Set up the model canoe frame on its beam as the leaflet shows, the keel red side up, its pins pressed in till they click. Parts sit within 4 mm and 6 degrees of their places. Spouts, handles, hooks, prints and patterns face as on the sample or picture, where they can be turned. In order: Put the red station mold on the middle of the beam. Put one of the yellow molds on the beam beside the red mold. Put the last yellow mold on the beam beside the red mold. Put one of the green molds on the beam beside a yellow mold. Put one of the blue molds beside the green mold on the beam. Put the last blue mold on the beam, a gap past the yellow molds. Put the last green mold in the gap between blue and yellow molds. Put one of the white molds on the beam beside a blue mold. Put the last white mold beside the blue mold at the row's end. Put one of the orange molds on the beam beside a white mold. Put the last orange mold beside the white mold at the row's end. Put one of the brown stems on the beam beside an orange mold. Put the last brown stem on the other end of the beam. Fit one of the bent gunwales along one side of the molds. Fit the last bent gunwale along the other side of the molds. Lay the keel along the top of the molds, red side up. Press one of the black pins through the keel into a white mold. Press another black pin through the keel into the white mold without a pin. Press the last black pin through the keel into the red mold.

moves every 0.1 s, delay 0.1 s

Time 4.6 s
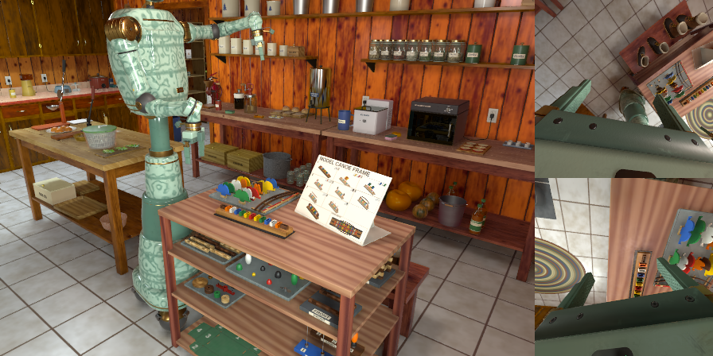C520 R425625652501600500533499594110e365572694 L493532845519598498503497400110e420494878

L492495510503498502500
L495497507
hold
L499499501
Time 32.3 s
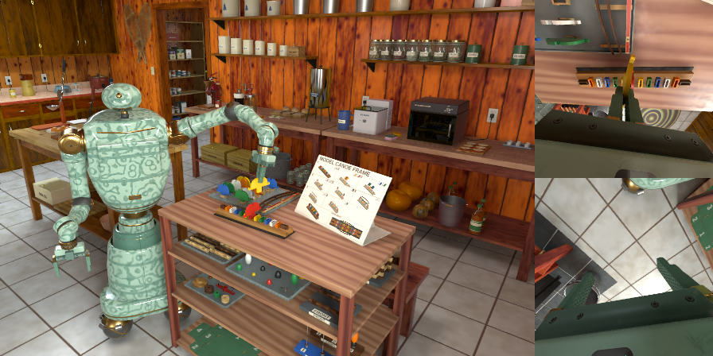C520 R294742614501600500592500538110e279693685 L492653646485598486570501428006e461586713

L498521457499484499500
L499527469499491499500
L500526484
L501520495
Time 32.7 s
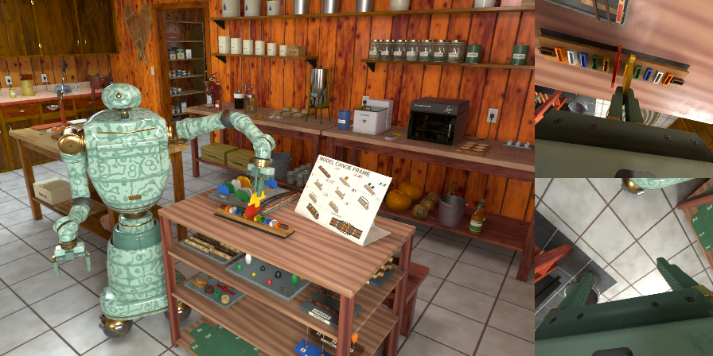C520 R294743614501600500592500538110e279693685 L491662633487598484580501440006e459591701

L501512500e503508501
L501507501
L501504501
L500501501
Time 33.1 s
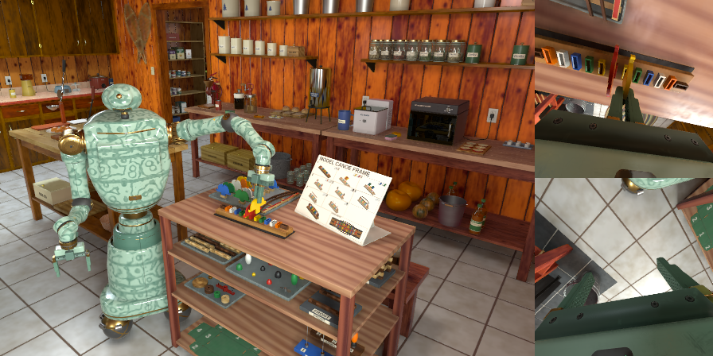C520 R294742614501600500592499538110e278694685 L491667632488598483580500440006e459595700

hold
hold
hold
L500501500
L500503500
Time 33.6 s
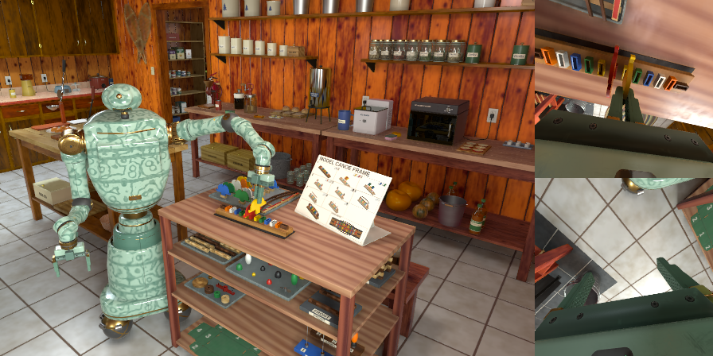C520 R294742614501600500592500538110e278694685 L491668632488598483580500440006e459595700

L500504500499500501500
L500504500
L500505500
L499505500
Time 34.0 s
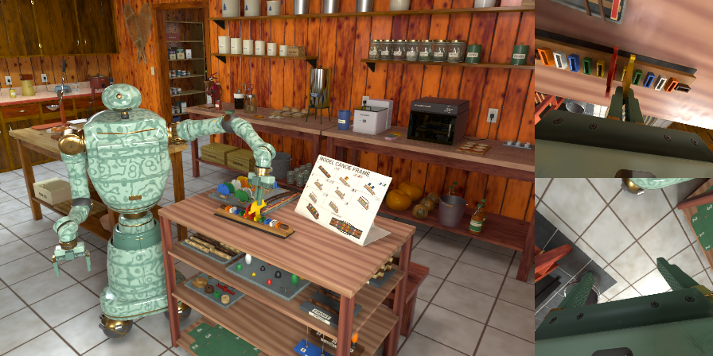C520 R294742614501600500592500538110e278694685 L492670632487598483580500440006e460596700

L499504500
L500504501
L500505501
L499505500
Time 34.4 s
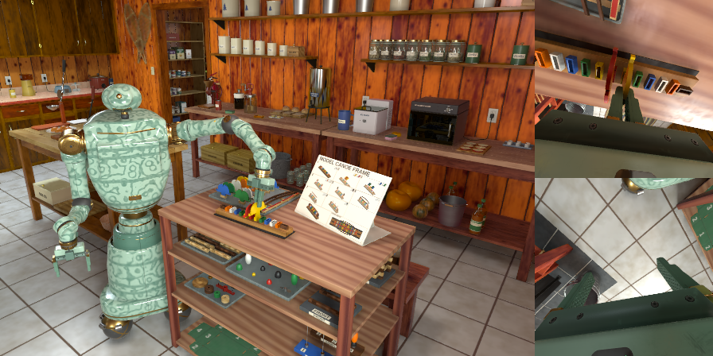C520 R294742614501600500592500538110e278694685 L491672632487598482580500440006e460597700

L500505500
L500504500
L500504501
L500504501
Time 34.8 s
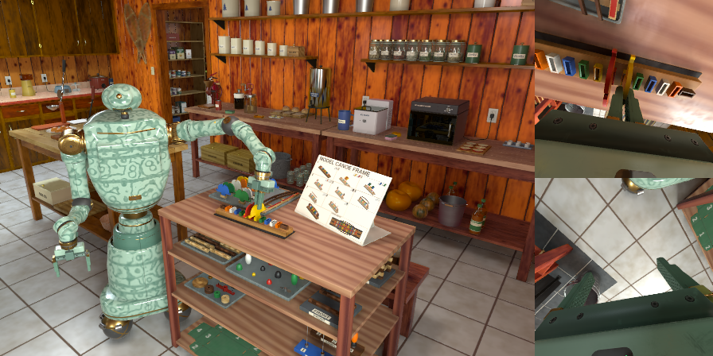C520 R294742614501600500592500538110e278694685 L491675632487598482580500440006e460599699

L500503501500500500510
hold
hold
hold
hold
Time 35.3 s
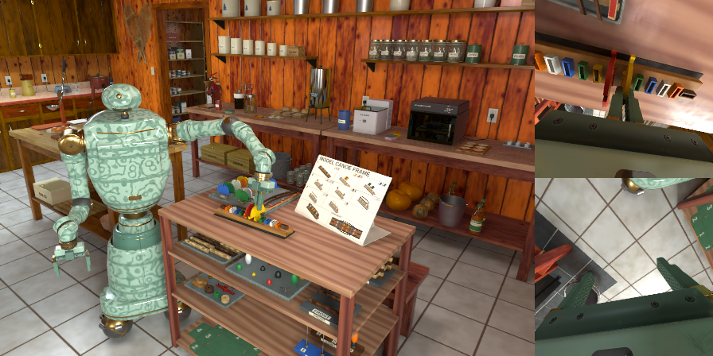C520 R294742614501600500592500538110e278694685 L491675632487598482580500440013e460599699

hold
L499499500
hold
hold
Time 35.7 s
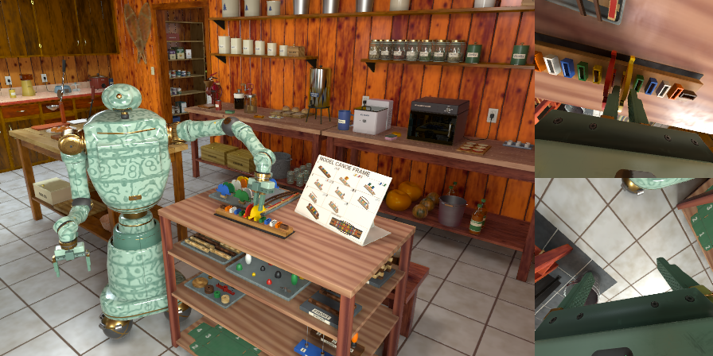C520 R294742614501600500592500538110e278694685 L491675632487598482580500440016e460599699

hold
hold
hold
hold
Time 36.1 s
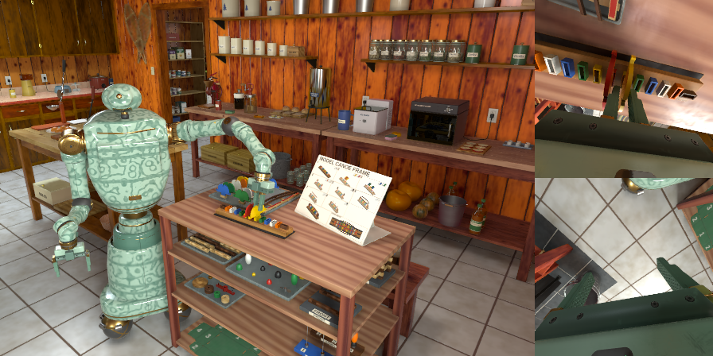C520 R294742614501600500592500538110e278694685 L491675632487598482580500440016e460599699

hold
L500489500
L499478501
L494471509500501500500
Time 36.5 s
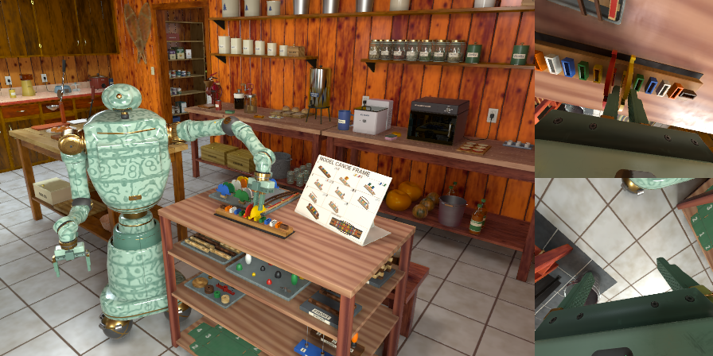C520 R294742614501600500592500538110e278694685 L491672632487598482580500440016e460597700

L490470518500503500500
L483474530501509500500e505478538
L477481541502516499500
L474489547503522498500
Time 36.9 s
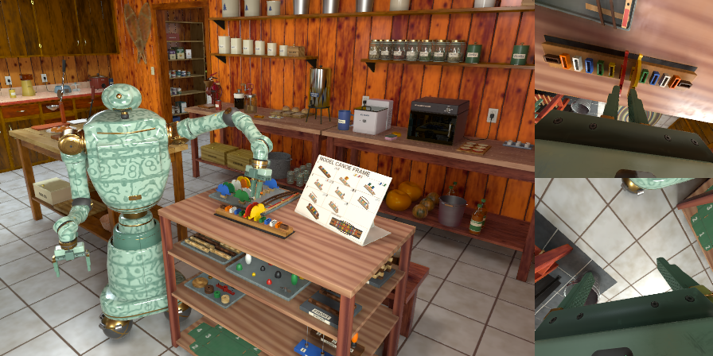C520 R294742614501600500592500538110e279693685 L486661642486598484574499433016e462587715

L474495550503525498500
L477499551503527498500
L479502552503527497500
L481504553502527497500e500510548
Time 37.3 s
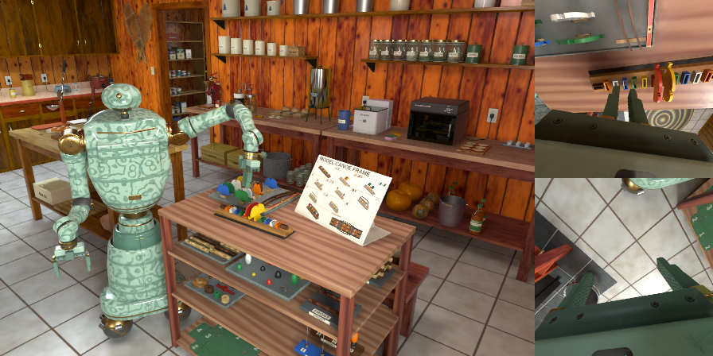C520 R294743614501600500592499538110e279693685 L477659660486599491549499413016e462585731

L483505552502527497500
L487506551502527497500
L489506551502527497500
L492505553501527497500
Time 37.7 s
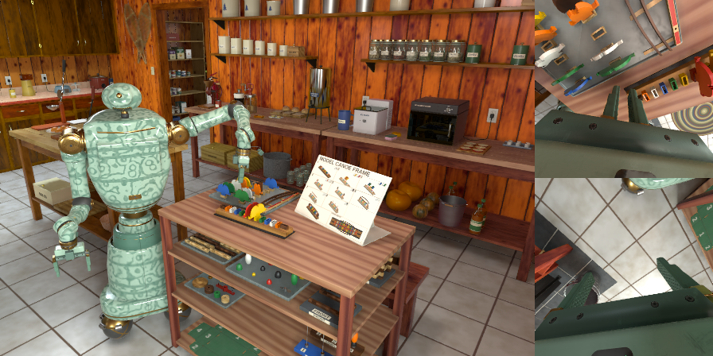C520 R294742614501600500592499538110e279693685 L470661685490600499507499400016e459588756

L496504555501527497500
L499504556501527497500
L502504555500527496500
L504503555499526496500
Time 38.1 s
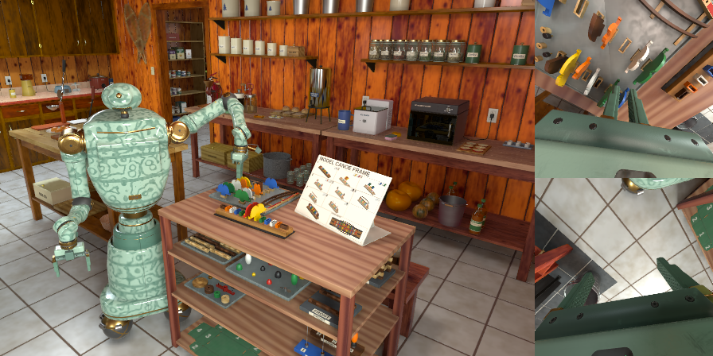C520 R294742614501600500592499538110e279693685 L468664708496600502467500406016e446577770

L504503553499524497500
L505505548499518498500
L505507540500511499500
L504508528
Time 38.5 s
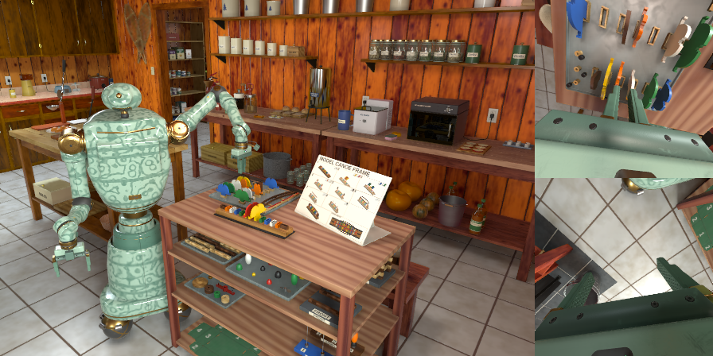C520 R294742614501600500592499538110e279693685 L470666730500600500439500420016e434572780

L502508517501502500500
L501507508
L500505503
L500504501
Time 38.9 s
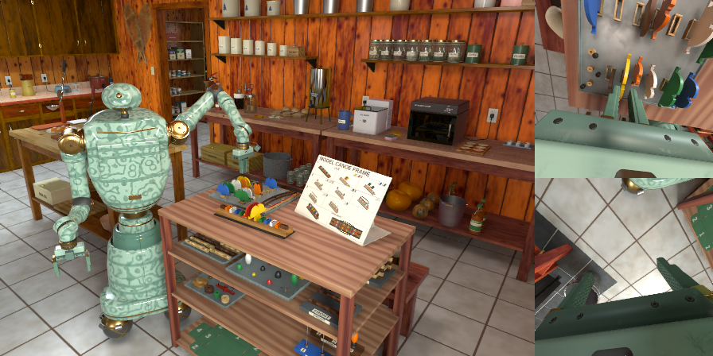C520 R294742614501600500592500538110e279693685 L471669736500600500437501423016e433573781

L500502500
hold
hold
L499506500500499500500
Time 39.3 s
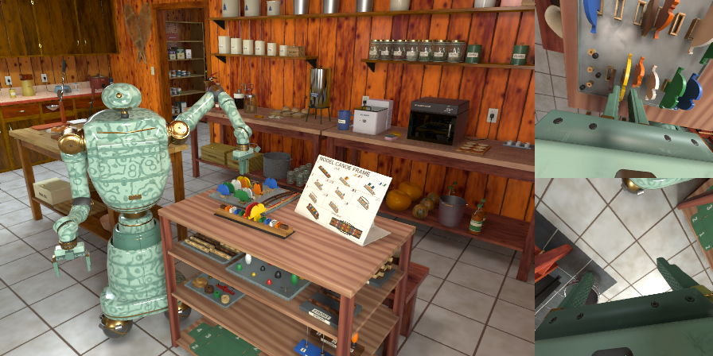C520 R294742614501600500592500538110e279693685 L471670737500600501437501422016e433573781

L499513500
L500517500
L500516500499500499500
L499512500
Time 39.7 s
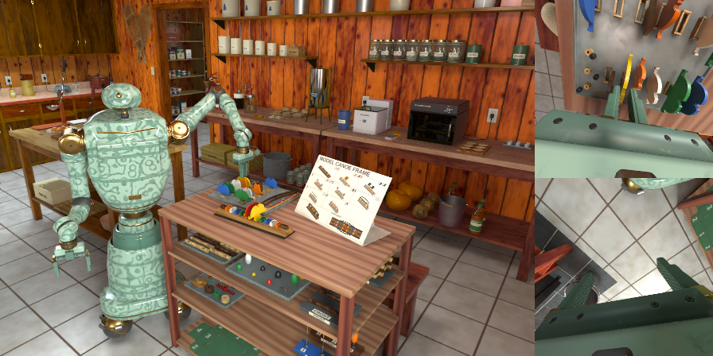C520 R294742614501600500592500538110e279693685 L471676736500600500437501422016e437576780

L499508501
L500505500
L500503500
hold
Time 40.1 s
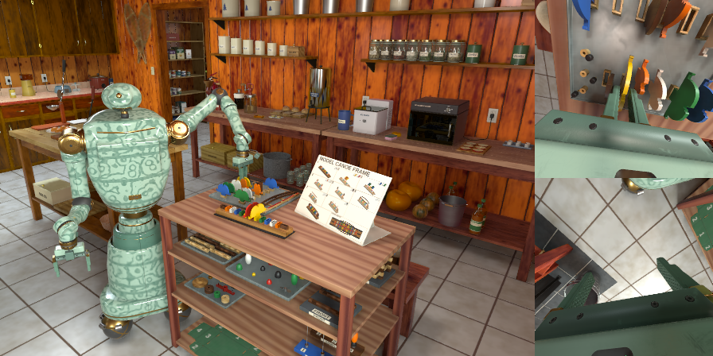C520 R294742614501600500592500538110e279693685 L471679736501600500437500422016e438577780

hold
L500500500500500500484
hold
hold
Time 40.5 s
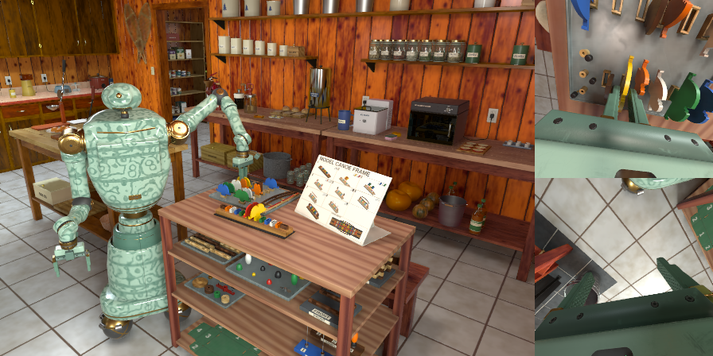C520 R294742614501600500592500538110e279693685 L471680736501600500437501422006e438577780

hold
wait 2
L500489500e494498504
L500478500
L499466500
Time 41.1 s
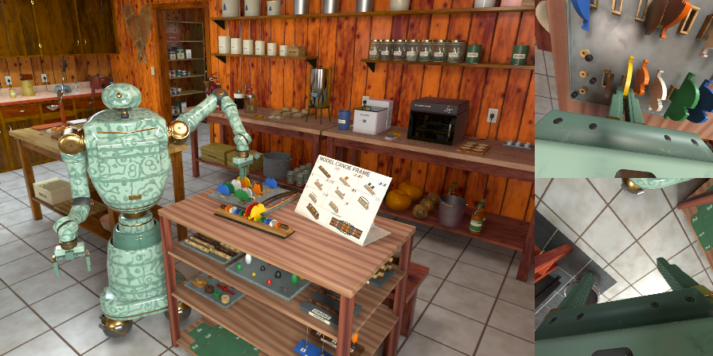C520 R294742614501600500592500538110e279693685 L471678736501600500437501422006e437577781

L500460498
L501462487500502501500
L502469475500505501500
L504478462500513500500
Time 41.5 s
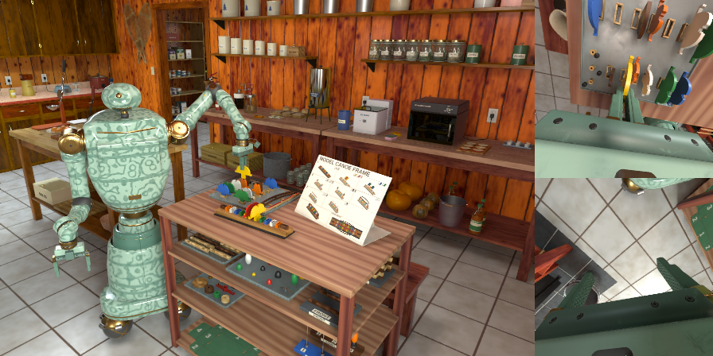C520 R294742614501600500592500538110e279693685 L471661733501600500436501423006e431570780

L505486453500520500500
L505494449500524500500
L505499447499527500500
L505503448499528500500
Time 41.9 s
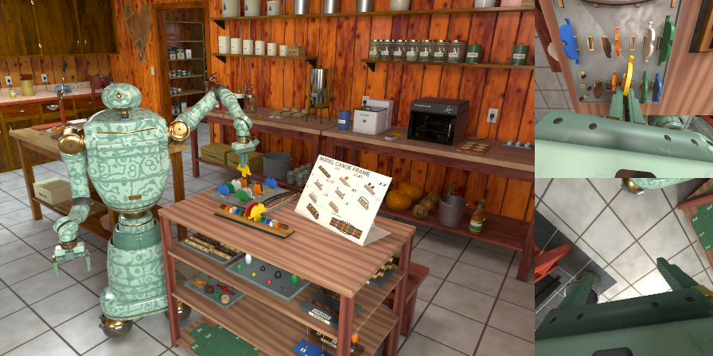C520 R294742614501600500592500538110e279693685 L473656712501600501415501447006e444573769

L505505448499528500500
L505506448499528500500
L505507448499528500500
L506506448499528500500
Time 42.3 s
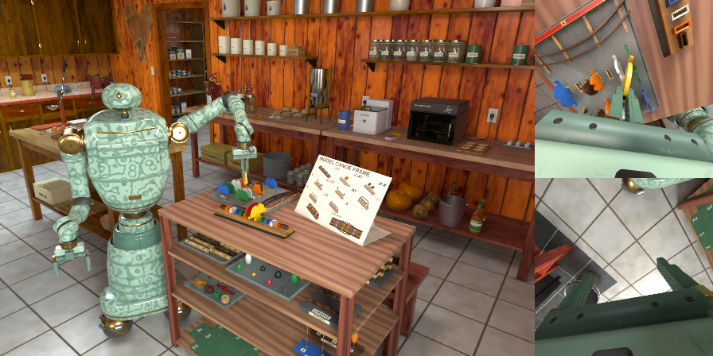C520 R294742614500600500592500538110e279693685 L475658689501600501401501486006e457581753

L507506449499527500500
L506506449498527500500
L506506448498528500500
L506505448499528499500
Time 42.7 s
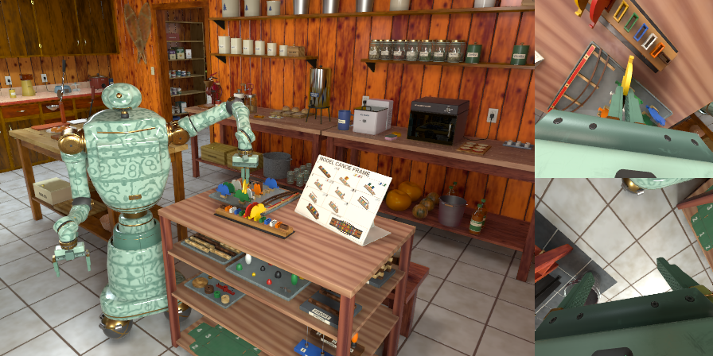C520 R294742614500600500592500538110e279693685 L478660667500600500404500527006e461582730

L505505448499526499500
L504506454499518500500
L504508462499511500500
L504509475
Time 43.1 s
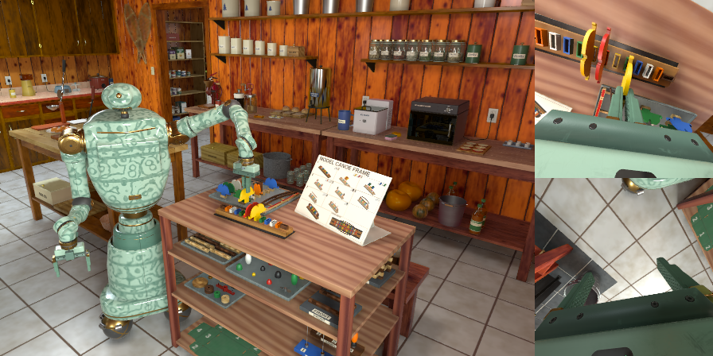C520 R294743614501600500592500538110e279693685 L479663648500600500417499555006e460583713

L502509486499502499500
L501507494
L501505499
L501503500
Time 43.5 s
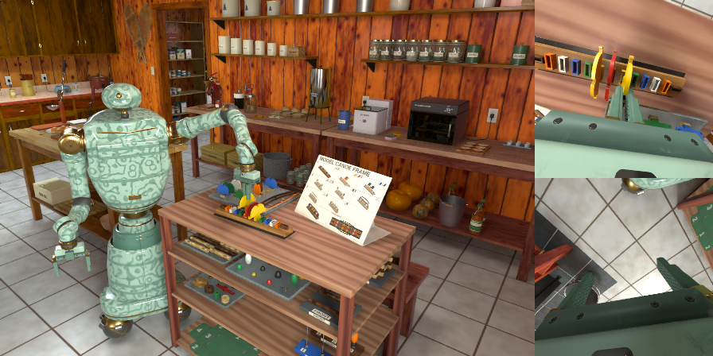C520 R294742614501600500592500538110e279693685 L480667640500600500420500559006e458586705

hold
hold
hold
L499501501
L499503501
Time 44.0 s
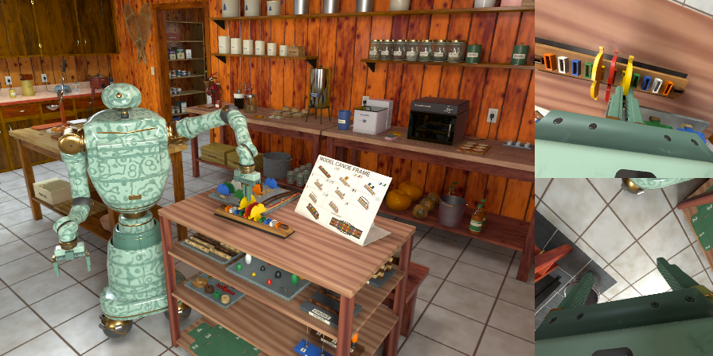C520 R294742614501600500592500538110e279693685 L480668640500600499420501559006e458587705

L500504501
L500504500
L500504500
L499504500
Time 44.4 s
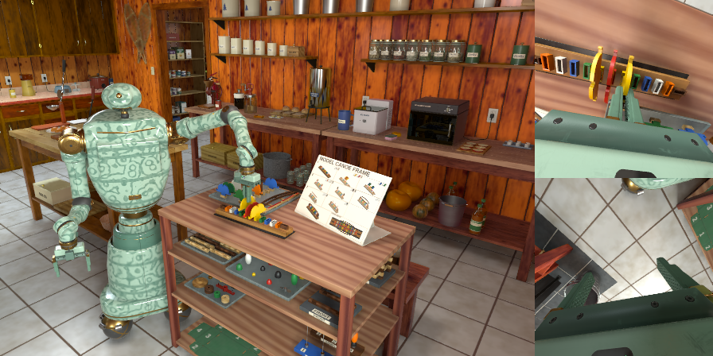C520 R294742614501600500592500538110e279693685 L480670640500600500420500559006e459588704

L499504501
L500504501
L500505500500500501500
L500505500
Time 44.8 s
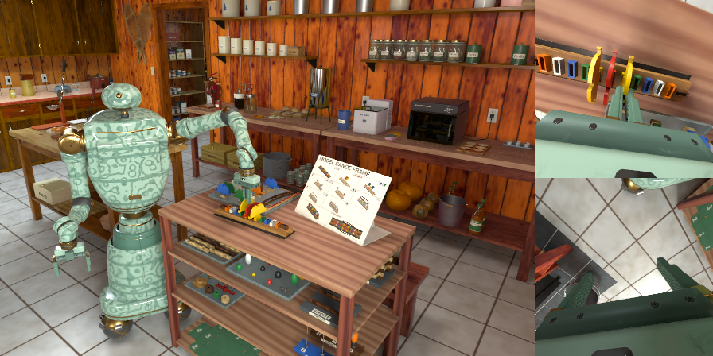C520 R294742614501600500592500538110e279693685 L480672640500600499420500559006e459589704

L499505500
L499504501
L500503501
L500503501
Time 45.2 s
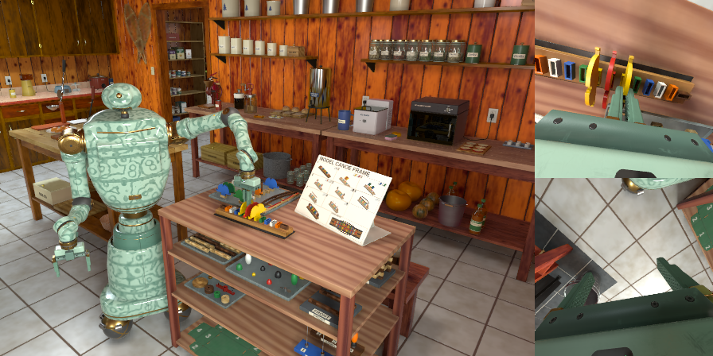C520 R294742614501600500592500538110e279693685 L480674640500600499420500559006e459590703

L499502500500500500510
L499501500
hold
hold
